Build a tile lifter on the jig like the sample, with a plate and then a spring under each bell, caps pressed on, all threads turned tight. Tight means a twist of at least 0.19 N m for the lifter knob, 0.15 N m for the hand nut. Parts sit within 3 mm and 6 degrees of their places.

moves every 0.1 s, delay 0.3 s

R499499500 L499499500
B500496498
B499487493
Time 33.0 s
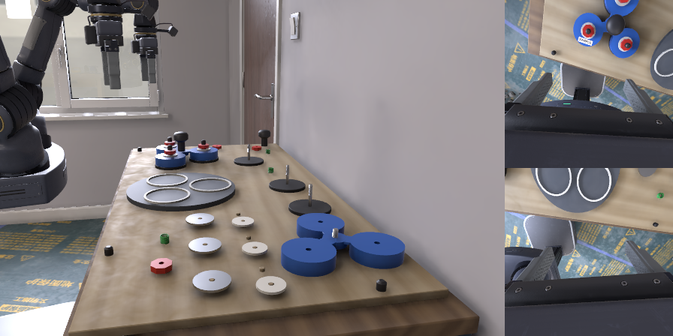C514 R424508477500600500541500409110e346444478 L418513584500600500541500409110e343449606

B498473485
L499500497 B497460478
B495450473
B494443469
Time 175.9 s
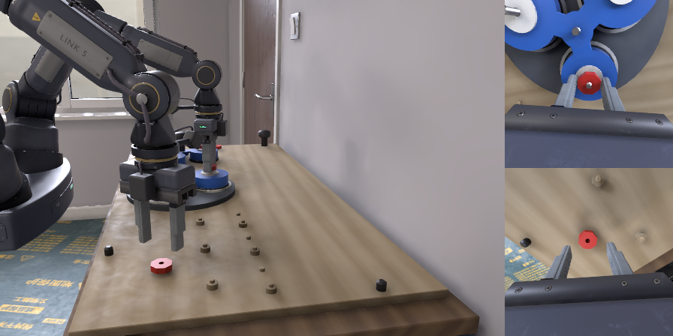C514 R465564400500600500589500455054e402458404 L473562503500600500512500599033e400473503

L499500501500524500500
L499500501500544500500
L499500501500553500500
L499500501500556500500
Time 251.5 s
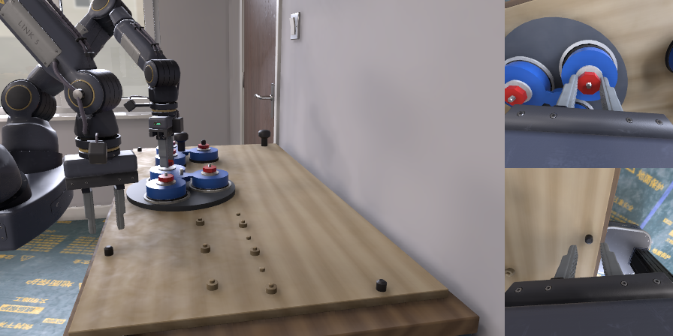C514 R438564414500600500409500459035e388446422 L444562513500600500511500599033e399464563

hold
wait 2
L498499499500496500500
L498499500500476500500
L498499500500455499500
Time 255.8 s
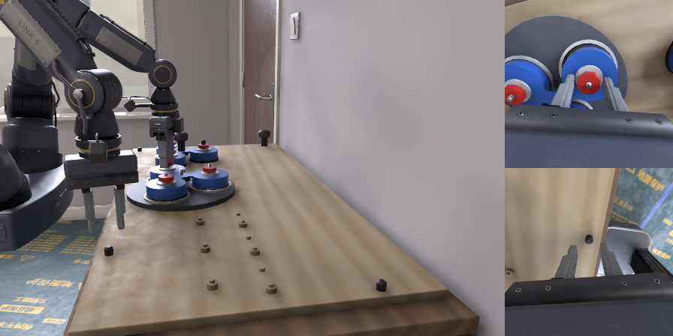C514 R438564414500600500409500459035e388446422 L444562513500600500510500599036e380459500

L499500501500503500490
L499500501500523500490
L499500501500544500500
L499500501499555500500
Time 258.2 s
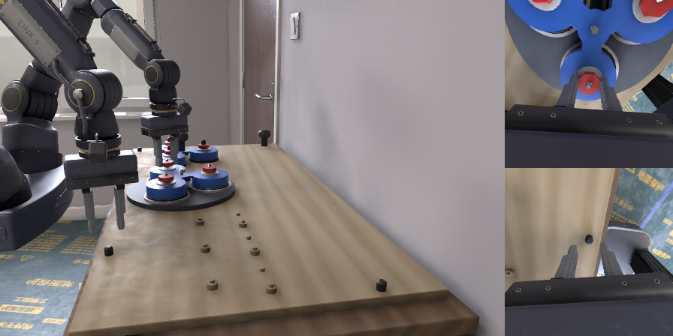C514 R438564414500600500409500459035e388446422 L444562513500600500408500460033e392455547

L499500501500556500500
L499500501500555500500
L499500501500555500500
L499500501500556499500
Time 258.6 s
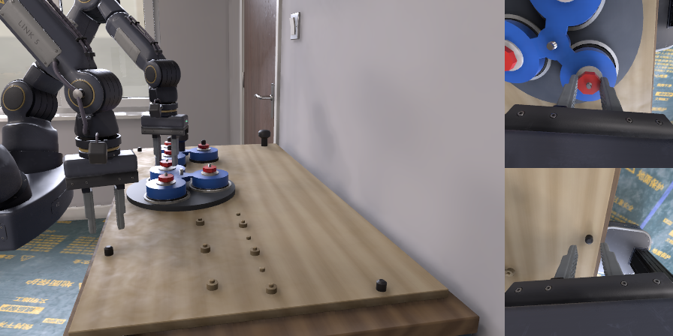C514 R438564414500600500409500459035e388445422 L444562513500600500406500533033e395457553

L499500501500557499500
L499500501500556500500
L499500501500552500500
L499500501500532500500
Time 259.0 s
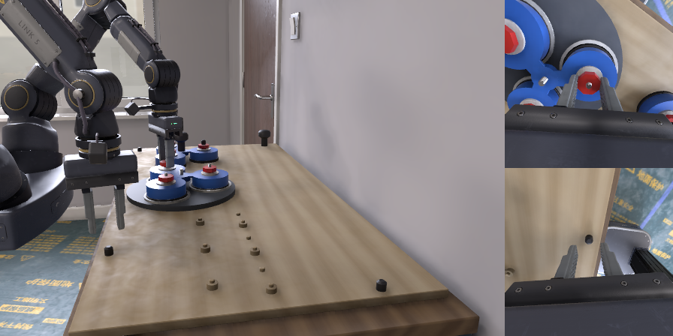C514 R438564414500600500409500459035e388446422 L444562513500600500461500592033e397461559

L499500501500511500500
hold
hold
L499500501500500500511
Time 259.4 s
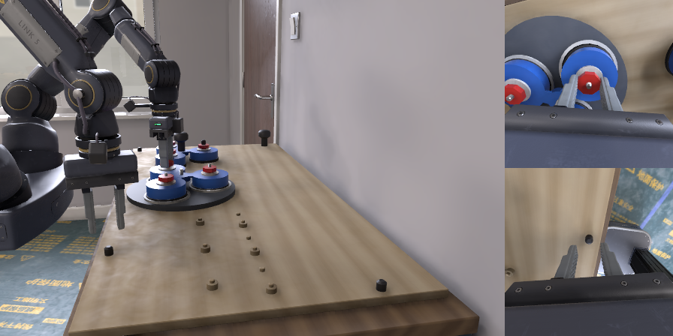C514 R438564414500600500409500459035e388446422 L444562513500600500510500599033e399464563

hold
hold
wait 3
L499499499500488500500
L499499500500465500500
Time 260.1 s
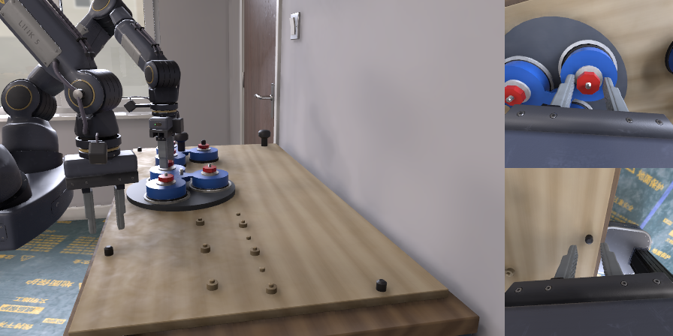C514 R438564414500600500409500459035e388446422 L444562513500600500510500600044e399464563

L499499500500450499500
L499499500500444499500
L499499500500444500500
L499499500500444500500
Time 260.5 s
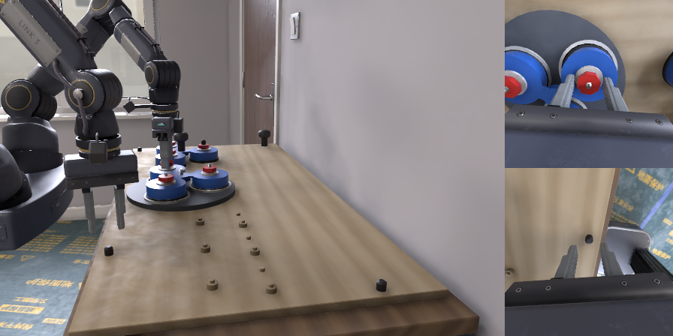C514 R438564414500600500409500459035e388446422 L444562513500600500477500597044e397462560

L499499500500444500500
L499499501500443500500
L499500501500444500500
L499500500500444500500
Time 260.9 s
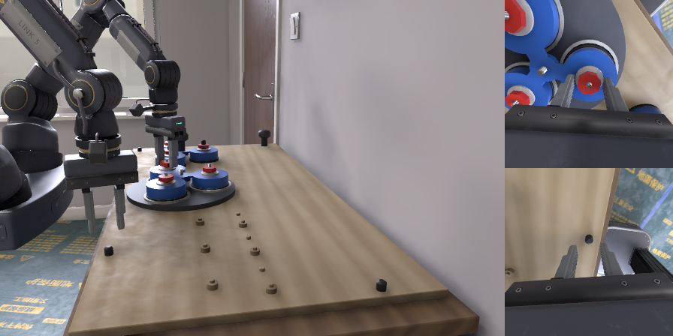C514 R438564414500600500409500459035e388446422 L444562513500600500412500548044e395458554

L499499500500443500500
L499499500500444500500
L499499501500444500500
L499500501500443500500
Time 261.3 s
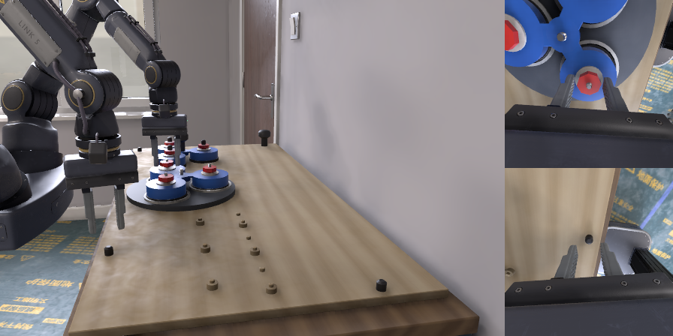C514 R438564414500600500409500459035e388446422 L444562513500600500406500467044e393455547

L499500501500443500500
L499500500500444500500e493497478
L498499500500445500500
L499499500500443500500
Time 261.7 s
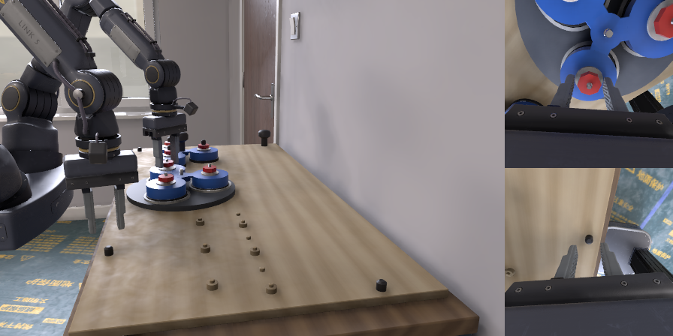C514 R438564414500600500409500459035e388446422 L444562513500600500462500407044e390453540

L499499501500444500500
L499500501500445500500
L499500501500443500500
L499499500500445500500
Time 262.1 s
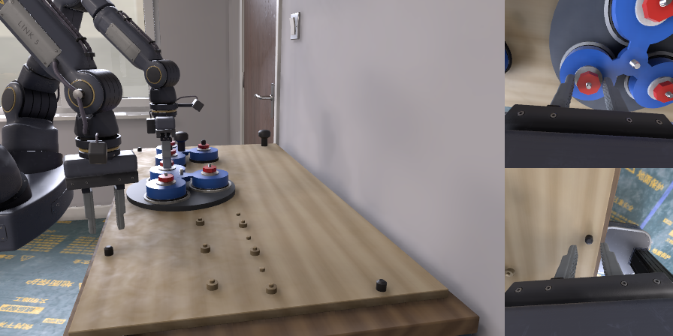C514 R438564414500600500409500459035e388446422 L444562513500600500543500410044e387452531

L499499500500444500500
L499499501500444500500
L499500501500445500500
L499500501500445500500
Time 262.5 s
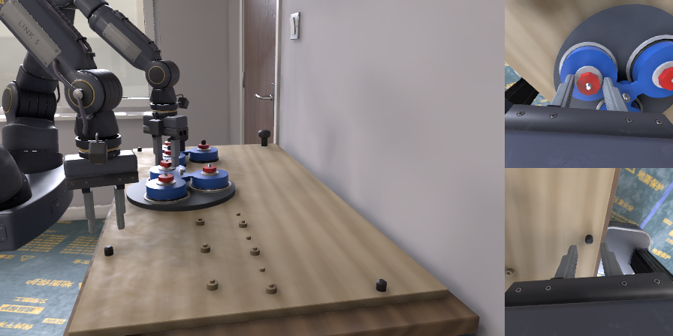C514 R438564414500600500409500459035e388446422 L444562513500600500596500472044e385453521

L498500501500445500500
L498499501501443500500
L499499500501444500500
L499499500500444500500
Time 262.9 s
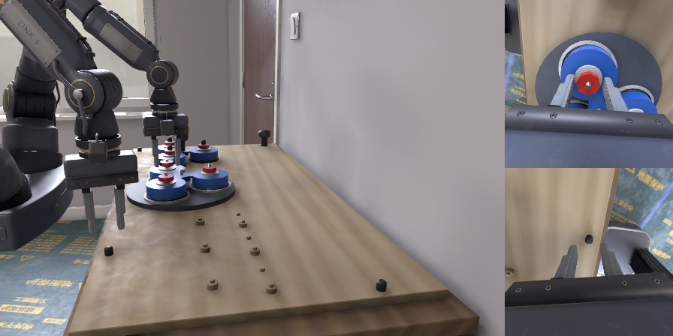C514 R438564414500600500409500459035e388446422 L444562513500600500580501560044e383455511

L499500501500457499500
L499500501500478499500
hold
hold
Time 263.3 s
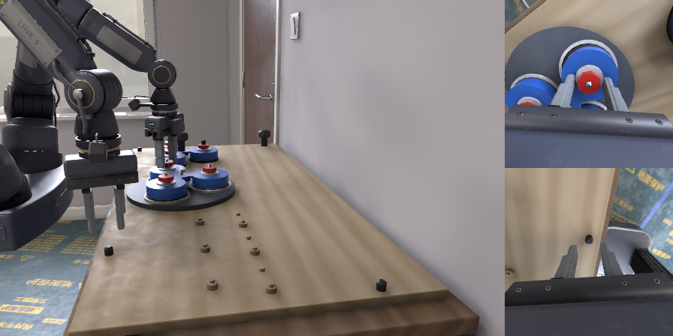C514 R438564414500600500409500459035e388446422 L444562513500600500521500598044e381459501

L499499501500501500460
L499499501500500500460
L499500501500500500460
hold
L499499501500500500460
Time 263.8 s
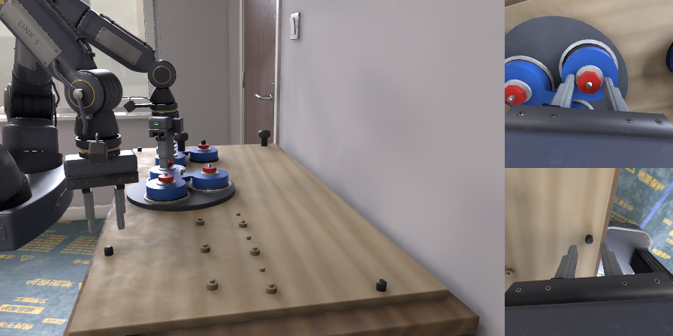C514 R438564414500600500409500459035e388446422 L444562513500600500510500599044e380459500

hold
L499499501500513500500
L499499501500535500500
L499499501500550500500
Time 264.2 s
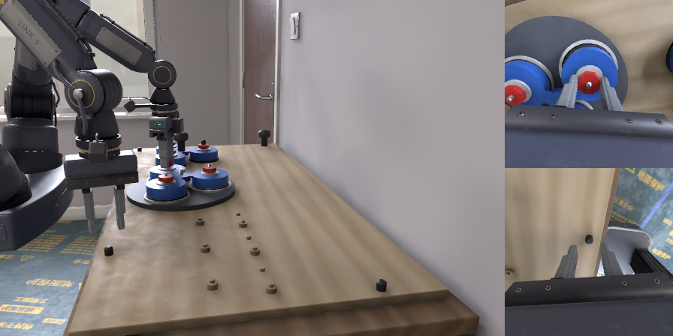C514 R438564414500600500409500459035e388446422 L444562513500600500510500599033e381459500

L499499501500554500500
L499499501500555500500
L499499501500556500500
L499499501500555500500
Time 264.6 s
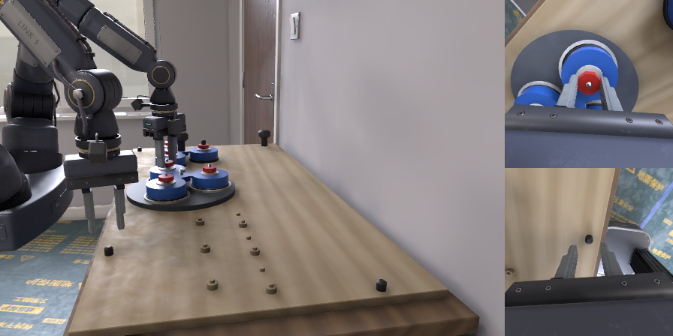C514 R438564414500600500409500459035e388446422 L444562513500600500576500565033e382456509

L499499501500556500500
L499499501500557500500
L499499501500557500500
L499499501500556500500
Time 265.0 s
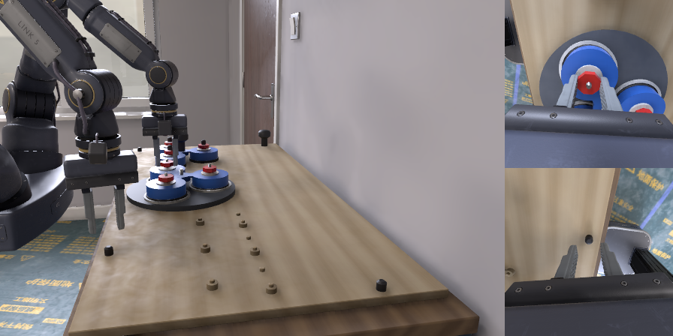C514 R438564414500600500409500459035e388446422 L444562513500600500599500488033e385453520

L500499501500555500500
L500499501500557500500
L500499501500556500500
L500499501500556500500e505501516
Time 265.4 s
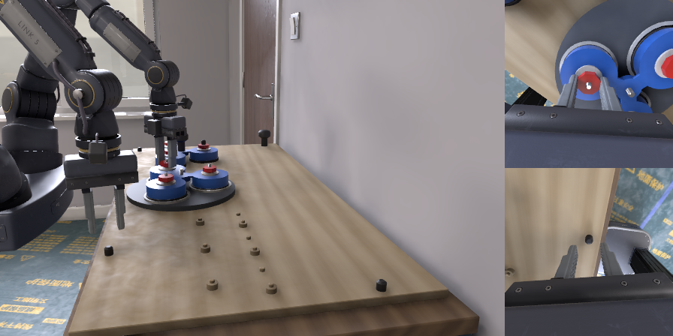C514 R438564414500600500409500459035e388446422 L444562513500600500565500424033e387452529

L500499501500557499500
L500499501500556499500
L500499501500555500500
L500499500500556500500
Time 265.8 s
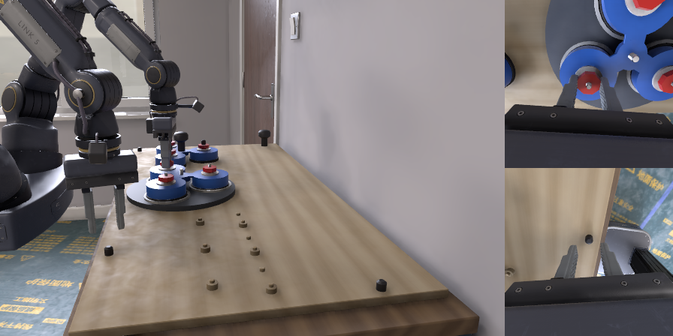C514 R438564414500600500409500459035e388446422 L444562513500600500487500401033e389453537

L500499500499556500500
L500499500499556500500
L499499500500557499500
L499500500500556499500
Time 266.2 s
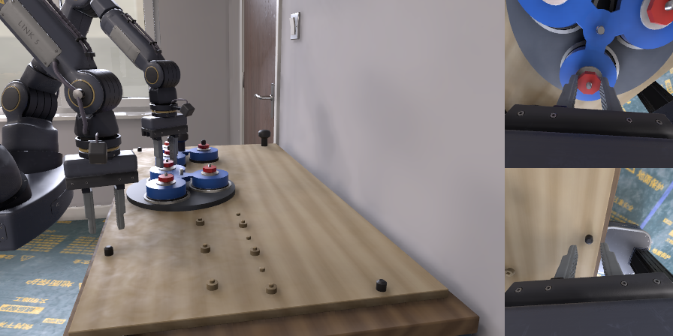C514 R438564414500600500409500459035e388446422 L444562513499600500418500442033e392455545

L499499500499556500500
L499499500500556500500
L499499500500556500500
L499499500499557500500
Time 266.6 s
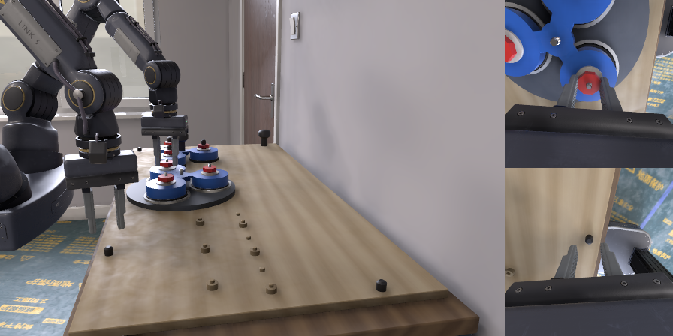C514 R438564414500600500409500459035e388446422 L444562513500600500403500522033e395458553

L499499500500557500500
L499499500500556500500
L499499500500555500500
L499499501500543500500
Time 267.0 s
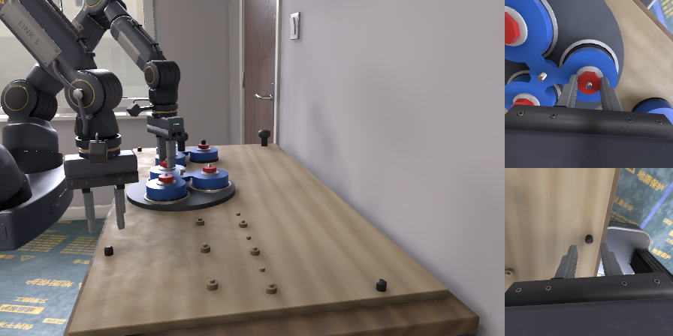C514 R438564414500600500409500459035e388446422 L444562513500600500461500592033e397461559

L499499501500522500500
L499499501500506500500
hold
hold
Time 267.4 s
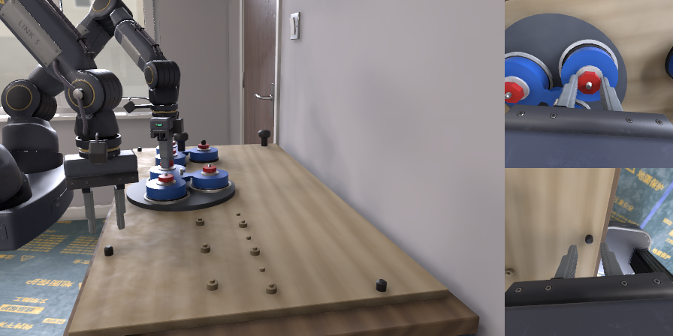C514 R438564414500600500409500459035e388446422 L444562513500600500510500599033e399464563

L499499501500500500511
hold
hold
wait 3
L498500500500487500500
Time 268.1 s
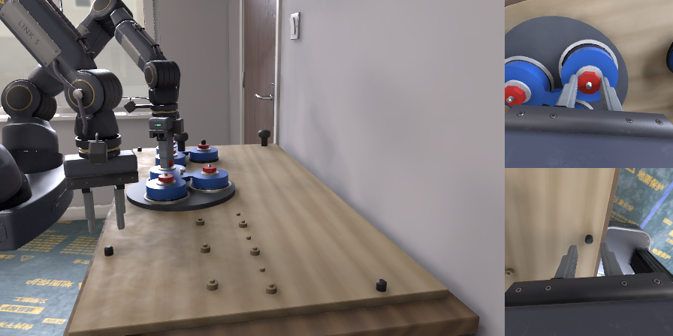C514 R438564414500600500409500459035e388446422 L444562513500600500510500599039e399464564

L498500500500465500500
L499499500500450500500
L499499500500444500500
L499499500500443500500
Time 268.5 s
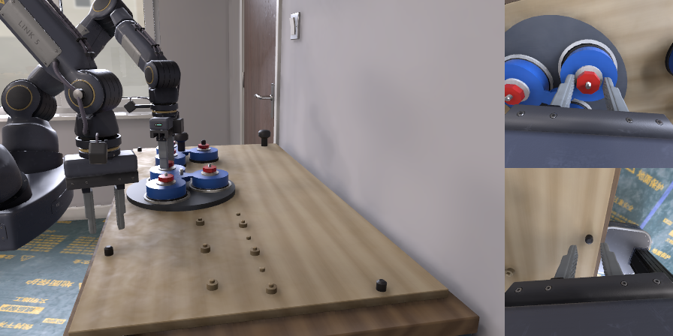C514 R438564414500600500409500459035e388446422 L444562513500600500496500600044e398463562

L499499500500444500500
L499499500500444500500
L499500501500444500500
L499500501500444500500
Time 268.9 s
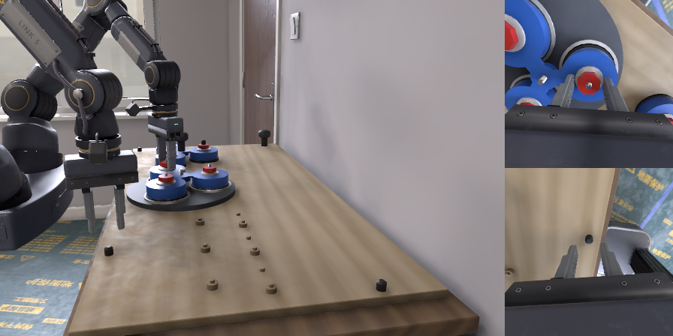C514 R438564414500600500409500459035e388446422 L444562513500600500418500557044e396459556

L499499501500443500500e493492480
L499499500500444500500
L499499500500444500500
L499500501500443500500
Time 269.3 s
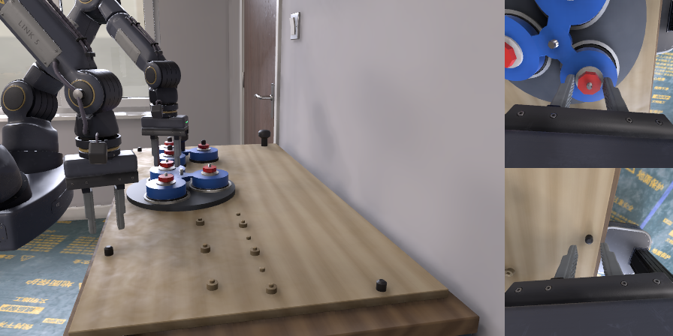C514 R438564414500600500409500459035e388446422 L444562513500600500401500487044e393456549

L499500501500444500500
L498499500500445500500
L498499500500445500500
L499499501500445500500
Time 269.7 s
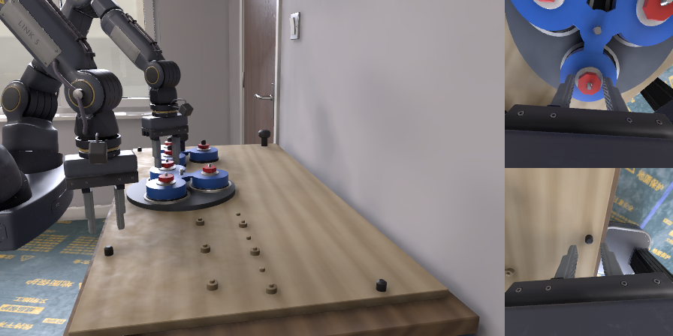C514 R438564414500600500409500459035e388446422 L444562513500600500444500417044e391454541

L500500501500444500500
L500499500500444500500
L499499500500445500500
L498499500500444500500
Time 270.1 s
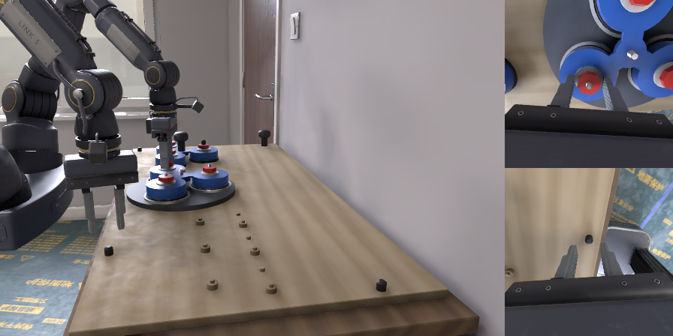C514 R438564414500600500409500459035e388446422 L444562513500600500534500406044e388452533

L498500501500444500500
L499500501500443500500
L499500501500443500500
L499499501500443500500
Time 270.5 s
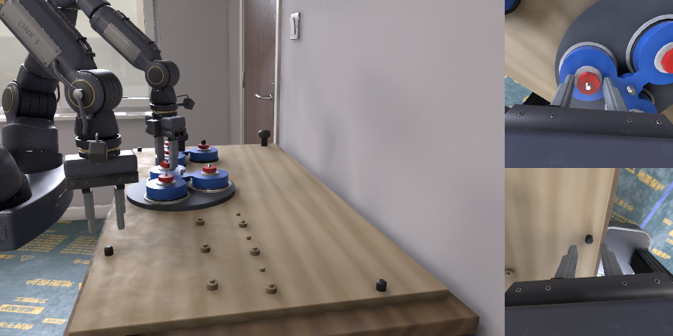C514 R438564414500600500409500459035e388446422 L444562513500600500592500461044e386452524

L499499501500443500500
L499499500500445500500
L499500500500445500500
L499500501500445500500
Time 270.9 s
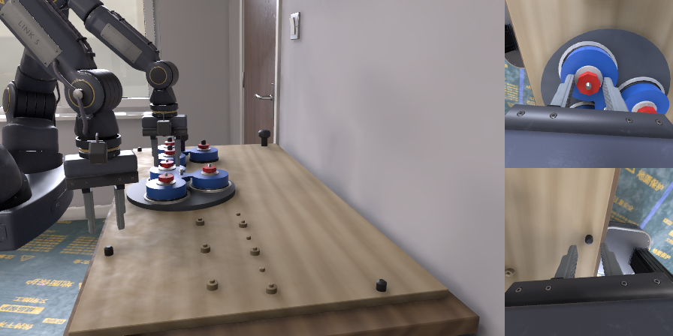C514 R438564414500600500409500459035e388446422 L444562513500600500594500534044e383454514

L499500501500444500500
L499499501500456500500
L498499501501479500500
L499499501500495500500
